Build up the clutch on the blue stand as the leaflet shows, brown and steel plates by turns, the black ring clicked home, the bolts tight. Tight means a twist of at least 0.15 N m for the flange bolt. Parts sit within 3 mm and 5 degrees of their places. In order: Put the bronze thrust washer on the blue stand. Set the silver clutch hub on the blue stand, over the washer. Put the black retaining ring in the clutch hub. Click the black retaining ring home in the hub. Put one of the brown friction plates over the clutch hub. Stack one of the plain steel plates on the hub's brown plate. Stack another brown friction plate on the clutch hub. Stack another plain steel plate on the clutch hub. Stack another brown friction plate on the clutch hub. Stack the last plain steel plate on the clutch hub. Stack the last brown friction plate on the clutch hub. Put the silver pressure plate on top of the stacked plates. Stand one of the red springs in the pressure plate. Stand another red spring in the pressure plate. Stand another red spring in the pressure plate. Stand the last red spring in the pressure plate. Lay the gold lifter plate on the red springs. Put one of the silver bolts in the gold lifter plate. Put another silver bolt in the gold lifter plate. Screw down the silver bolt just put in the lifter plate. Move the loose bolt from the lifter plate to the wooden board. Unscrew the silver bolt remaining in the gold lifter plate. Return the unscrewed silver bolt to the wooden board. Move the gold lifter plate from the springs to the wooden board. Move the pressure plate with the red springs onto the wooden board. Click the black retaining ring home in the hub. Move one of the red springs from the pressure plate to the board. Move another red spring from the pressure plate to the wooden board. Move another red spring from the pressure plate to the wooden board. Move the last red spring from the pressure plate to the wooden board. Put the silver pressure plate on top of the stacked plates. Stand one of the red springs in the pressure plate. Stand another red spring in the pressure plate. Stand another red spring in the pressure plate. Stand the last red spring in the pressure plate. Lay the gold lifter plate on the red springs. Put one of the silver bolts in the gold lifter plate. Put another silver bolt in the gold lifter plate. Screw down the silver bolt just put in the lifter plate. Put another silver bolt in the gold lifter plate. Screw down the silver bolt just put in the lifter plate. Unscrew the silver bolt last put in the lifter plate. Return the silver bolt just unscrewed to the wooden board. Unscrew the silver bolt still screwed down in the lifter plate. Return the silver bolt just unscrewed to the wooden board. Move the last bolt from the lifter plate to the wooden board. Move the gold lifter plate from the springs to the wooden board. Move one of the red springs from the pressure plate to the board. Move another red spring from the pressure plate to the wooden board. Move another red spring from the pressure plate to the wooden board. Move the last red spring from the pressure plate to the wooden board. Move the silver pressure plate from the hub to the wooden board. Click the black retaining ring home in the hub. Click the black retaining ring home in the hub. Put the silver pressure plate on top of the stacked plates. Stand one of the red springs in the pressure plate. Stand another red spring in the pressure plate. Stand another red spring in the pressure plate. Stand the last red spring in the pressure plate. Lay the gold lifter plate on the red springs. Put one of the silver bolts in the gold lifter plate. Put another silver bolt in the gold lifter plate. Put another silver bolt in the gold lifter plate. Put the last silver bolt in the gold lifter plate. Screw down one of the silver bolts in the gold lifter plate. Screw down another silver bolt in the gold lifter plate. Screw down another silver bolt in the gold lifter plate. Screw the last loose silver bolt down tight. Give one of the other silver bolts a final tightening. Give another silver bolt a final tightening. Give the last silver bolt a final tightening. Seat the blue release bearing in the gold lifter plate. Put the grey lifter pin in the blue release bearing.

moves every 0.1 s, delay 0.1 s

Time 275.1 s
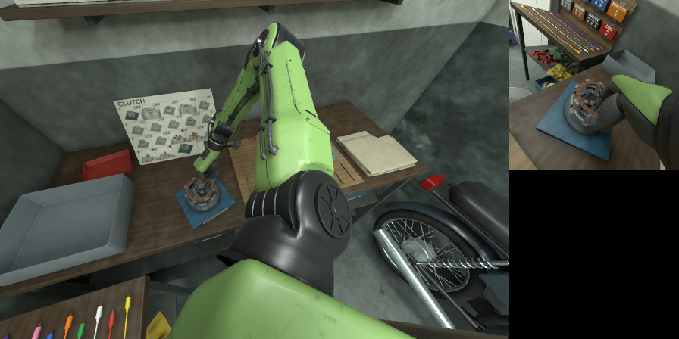C552 R460640344506599487419497441004t515533624i516559626m506545563r490543556e516535354 E434552

R499504500e500504500
R499504499e500505500
R499505500e500504500
R500505500e501504500
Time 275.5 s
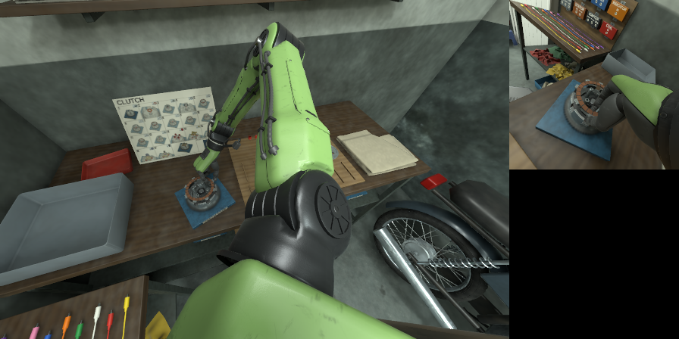C552 R460640344506599486419497441004t515533624i516559626m506545563r490543556e516535354 E434552

R500505500e501504500
R500504500e501505500
R500505500e501504500
R500505499e501505500
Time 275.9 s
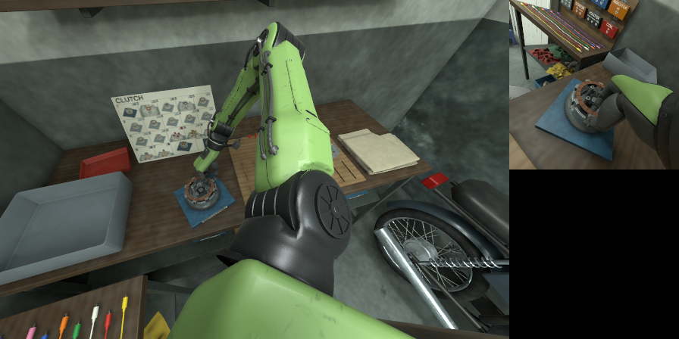C552 R460640344506599486419497441004t515533624i516559626m506545563r490543556e516535354 E434552

R500505499e500505500
R500504500e500504500
R500504500e500504500
R500504500e500504500
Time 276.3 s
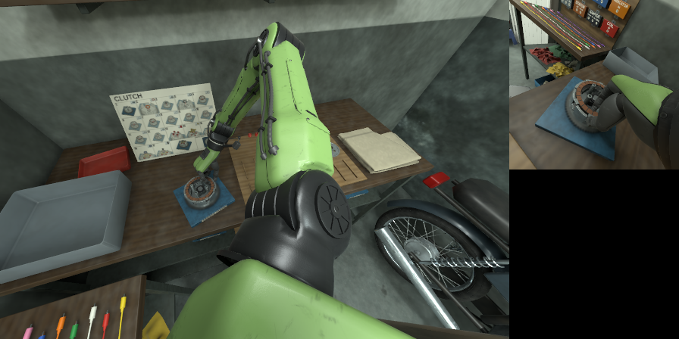C552 R460640344506599486419497441004t515533624i516559626m506545563r490543556e516535354 E434552

R500504500e500504500
R500503500
R500502499
R500502499
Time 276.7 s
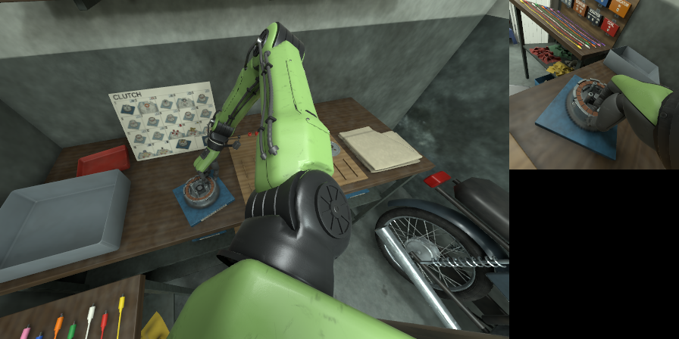C552 R460640344506599486419497441004t515533624i516559626m506545563r490543556e516535354 E434552

R500502500
R500500500 B500500500
Rt501515495i502487496
hold
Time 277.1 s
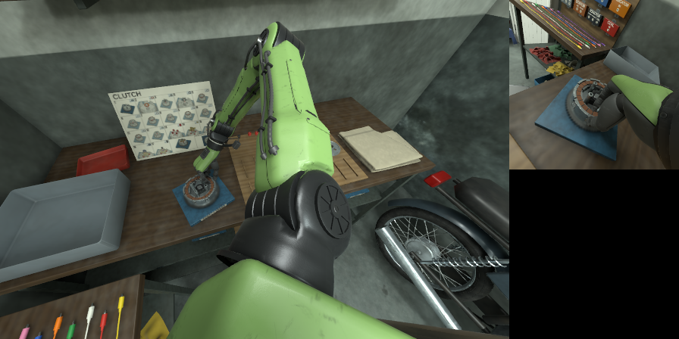C552 R460639344506599486419496441004t515532624i516558626m506545563r490543556e516535355 E434552

hold
hold
Rt501510497i502490497
Rt500503499i500497499
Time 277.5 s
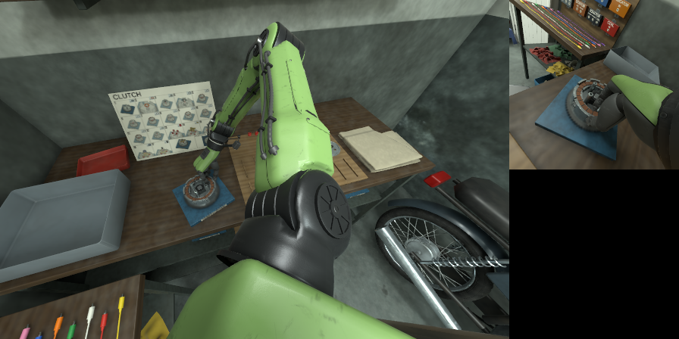C552 R460639344506599486419496441004t515533624i516559626m506545563r490543556e516535354 E434552

Rt500499500i500501500
Rt500498500i500502500
Rt500497500i499504500
Rt500496500i499506500m500500501
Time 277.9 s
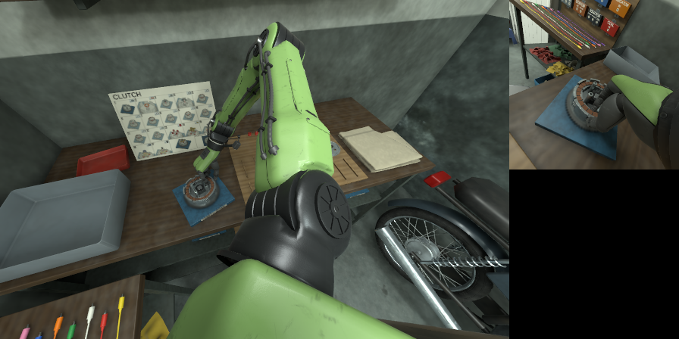C552 R460639344506599486419496441007t515531624i516560626m506545563r490543556e516535354 E434552

Rt500493500i499510500m500501504r500498505
Rt500496500i499510499m500499507r500497506
Rt500499500i500504499m500499504r500498507
Ri500499500m500499506r500500505
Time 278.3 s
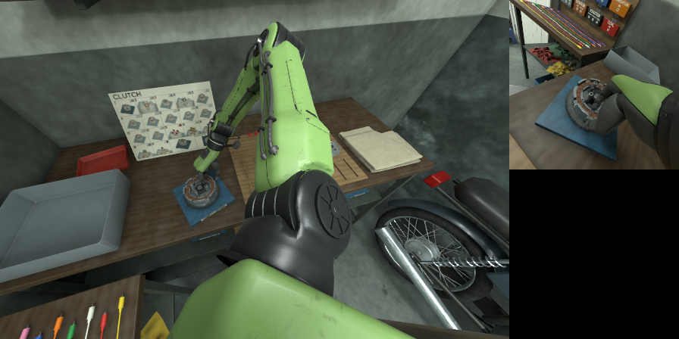C552 R460640344506599486419497441017t515525624i515568626m506545566r490541560e516535354 E434552

Rm500499504r500500504
Rt500501500m500499504
Rm500500502
Rm500500502
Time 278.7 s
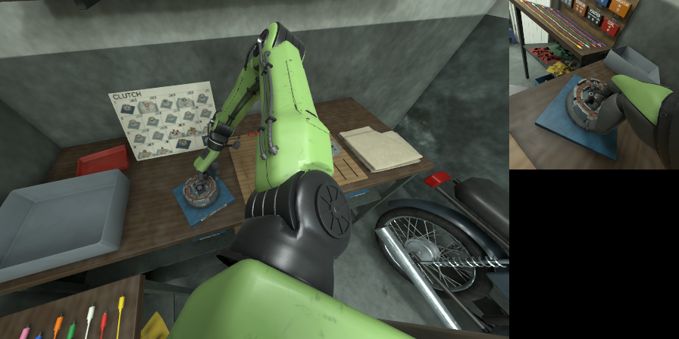C552 R460640344506599486419497441014t515526624i515568626m507543573r490540566e516535354 E434552

hold
R500499500
R500494500e500494500
R500485500e500485500
R500478499e500479500
R500476499e500477500
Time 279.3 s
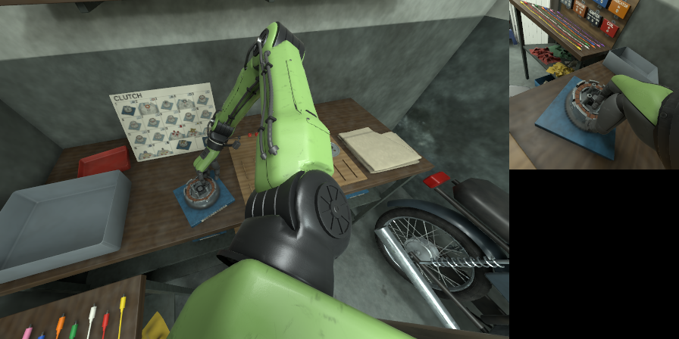C552 R460639344506599486419496441014t515526624i515568626m507543574r490540566e516535354 E434552

R501478499e500478500
R501483500e500483500
R500492500
hold
